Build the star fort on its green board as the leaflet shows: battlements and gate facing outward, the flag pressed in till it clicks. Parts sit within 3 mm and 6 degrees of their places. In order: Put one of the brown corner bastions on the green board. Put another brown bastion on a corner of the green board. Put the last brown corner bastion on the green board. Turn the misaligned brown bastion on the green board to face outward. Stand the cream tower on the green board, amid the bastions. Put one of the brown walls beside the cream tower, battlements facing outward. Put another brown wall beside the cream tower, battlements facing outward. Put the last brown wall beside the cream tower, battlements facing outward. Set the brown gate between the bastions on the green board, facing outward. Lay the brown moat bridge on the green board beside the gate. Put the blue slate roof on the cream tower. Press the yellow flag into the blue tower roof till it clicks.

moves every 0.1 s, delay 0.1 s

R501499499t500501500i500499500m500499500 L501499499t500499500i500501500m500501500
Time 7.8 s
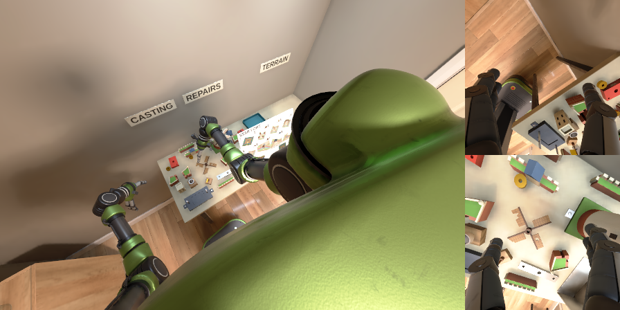C560 R455715380492599510546495589126t500425646i512574647m488574647e512645317 L370715308493599510516491598126t500575645i512426647m488426647e434653225

R502501497502496498500t500509500i500491500m500491500 L506501504500504501500t500491500i500509500m500509500
R505503494504489495500t500512500i500488500m500488500 L515503512500510503500t500488500i500512500m500512500
R509507489508479492500t500511500i500489500m500489500 L525505521500519506500t500489500i500511500m500511500
R513509486511471488500t500510499i500490499m500490499 L534507528501528509500t500489500i500511500m500511500
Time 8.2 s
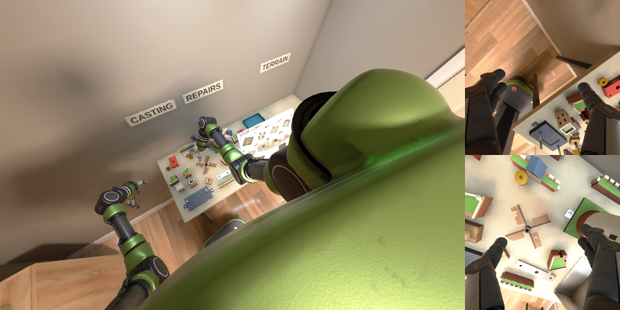C560 R456716379494599512539491592112t500435646i512564647m488564647e512645317 L373716311491599510522492597112t500566646i512436647m488436647e434653226

R516512482513465485500t500511500i500489500m500489500 L538508531502534511500t500489500i500511500m500511500
R519513480513462482500t500511500i500489500m500489500 L539508531503538511500t500489500i500511500m500511500
R524512479513461481500t500512500i500488500m500488500 L537507530505539511500t500489500i500511500m500511500
R529512479513462479500t500511500i500489500m500489500 L536508529506539510500t500489500i500511500m500511500
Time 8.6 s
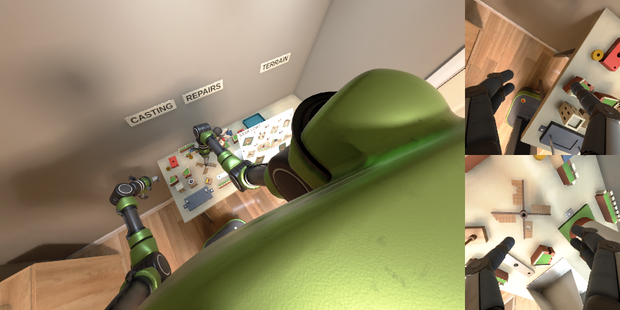C560 R462721373504596528492473596084t500449646i512550647m488550647e512648308 L386719322484597518562496578084t500551646i512450647m488450647e435653229

R537512478513464478500t500511500i500489500m500489500 L536508529507539509500t500489500i500511500m500511500
R545511478514465477500t500503500i500497500m500497500 L537509531508538509500t500497500i500503500m500503500
R554510477514466476500t500513498i500490499m500490499 L536509530509535507500t500487498i500510499m500510499
R560509477515466475500t500502500i500498500m500498500 L534510528508530506500t500497500i500502500m500502500
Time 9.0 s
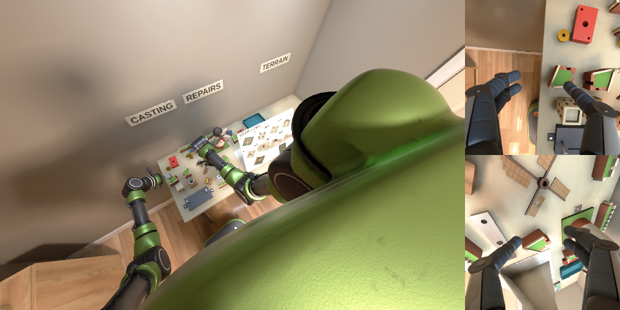C560 R474724368511589543452467581067t500457646i512541647m488541647e517652298 L396722332484594531588498548068t500543646i512458647m488458647e435652233

R558508479514469477500t500512498i500491499m500491499 L526511521506522504500t500487498i500510499m500510499
R552507481512473480500t500498500i500501500m500501500 L517512513t500503500i500499500m500499500
R537504486508481486500t500498500i500501500m500501500 L508511506502506500500t500503500
R521502491t500495501 L503508502
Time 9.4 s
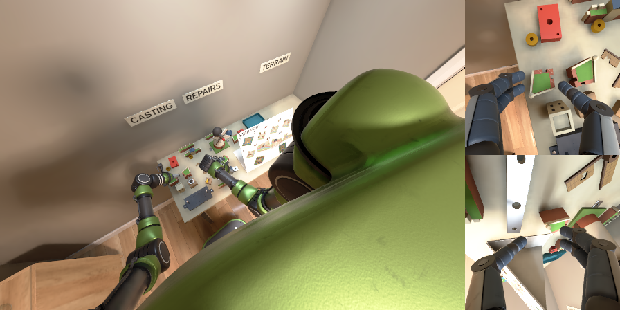C560 R492727361514578561421473554054t500465645i512536646m488536646e531656283 L404726339489591540596500526054t500535645i512464646m488464646e433650239

hold
R502500498501499499500 L500502500500500500500
hold
hold
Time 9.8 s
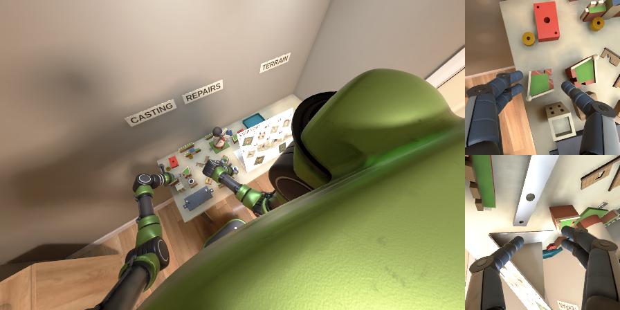C560 R495727360514576563416475548060t500461645i512538646m488538646e536656279 L405728339490591541597500525061t500539645i512461646m488461646e433649240

hold
hold
hold
L500499498
R501499499 L501498498
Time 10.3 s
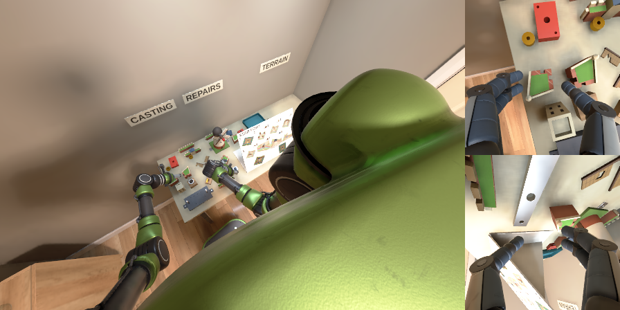C560 R495727360514576564416475548060t500461645i512538646m488538646e535656279 L405728339490591541597500525061t500539645i512461646m488461646e433649240

hold
hold
hold
hold
L500505499
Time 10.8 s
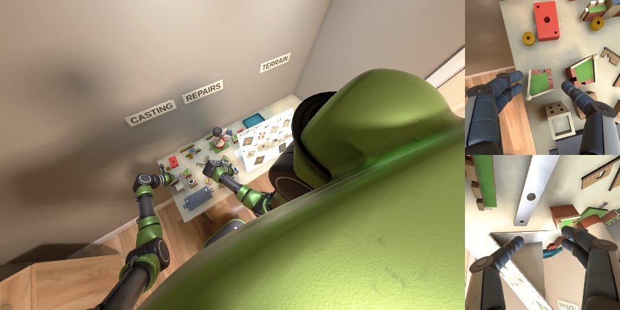C560 R495727360514576564416475548060t500461645i512538646m488538646e536656279 L405727339490591541597500525061t500539645i512461646m488461646e433650240

L499511499
L499517499
L499520500
L500521500
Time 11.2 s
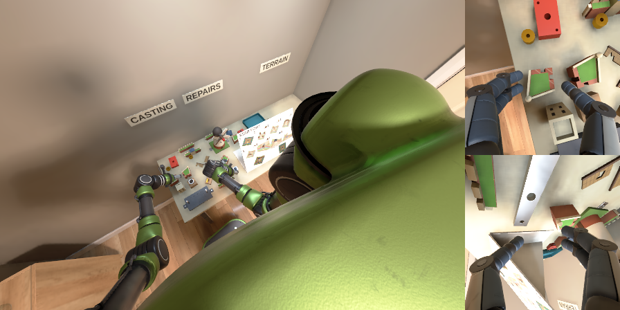C560 R495727360514576564416475548060t500461645i512538646m488538646e536656279 L405730339490591541597500525061t500539645i512461646m488461646e432649241

L500520499
L500515499
L500511499t500496500i500504500m500504500
L501506499t500495500i500505500m500505500
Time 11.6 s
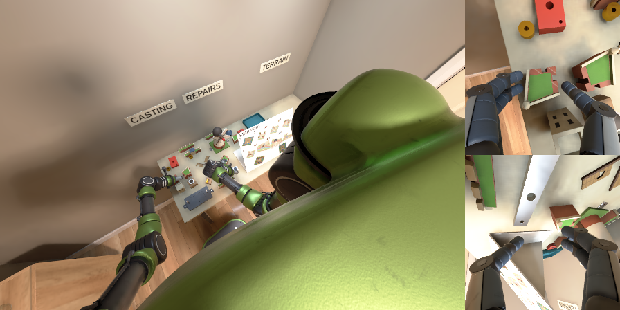C560 R495727360514576564416475548060t500461645i512538646m488538646e536656279 L404738339490591541597500525061t500539645i512461646m488461646e430647245

Li500505500m500505500
Lt500495500i500505500m500505500
Lt500495500i500505500m500505500
L500499499t500495500i500505500m500505500
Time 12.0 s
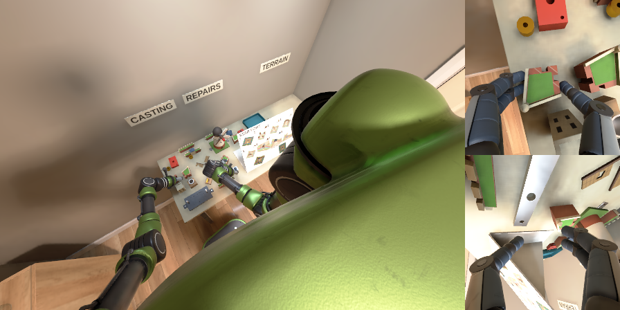C560 R495727360514576564416475548060t500461645i512538646m488538646e536656279 L404739339490591541597500525051t500534645i512466646m488466646e430647245

Li500503500m500503500
Lt500491498i500506499m500507499
Lt500485496i500511498m500511498
Lm500511497
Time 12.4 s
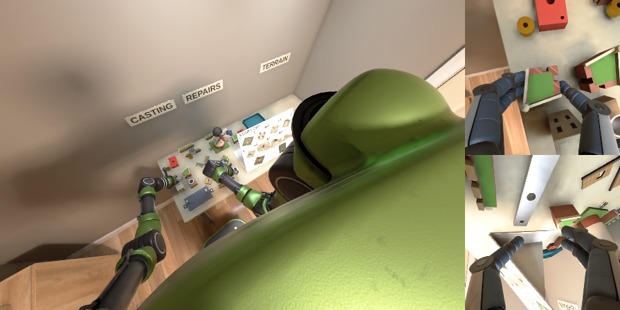C560 R495727360514576564416475548060t500461645i512538646m488538646e536656279 L404739339490591541597500525046t500531645i512469647m488469647e430647245

Lt500485496i500513497m500513497
Lt500487497
Li500512497m500512497
Lm500512498
Li500511498
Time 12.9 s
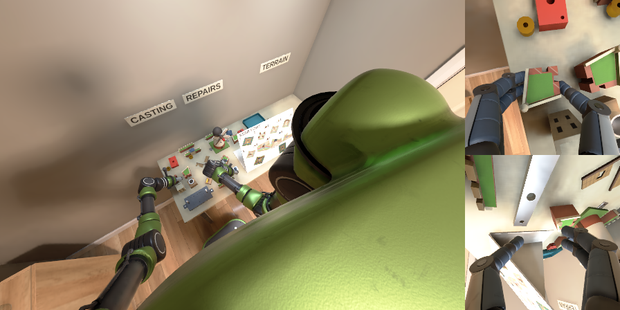C560 R495727360514576564416475548060t500461645i512538646m488538646e536656279 L404739339490591541597500525044t500530645i512469646m488469646e430647245

Lm500511498
hold
R497498504498500499500 L501496499
R491494514495501497500 L501490499t500488498
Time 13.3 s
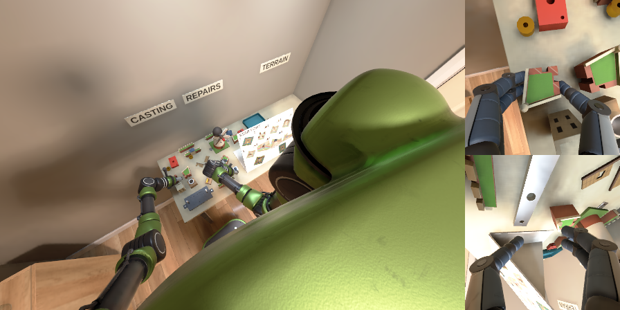C560 R495727360514576563416475548060t500461645i512538646m488538646e536656279 L404739339490591541597500525044t500530645i512469647m488469647e430647245

R484492527490501494500 L501480499
R479494539485500491500 L500470500
R480496543482500490500 L500465499i500510498
R483496539483500492500 L500465499t500489497m500510498
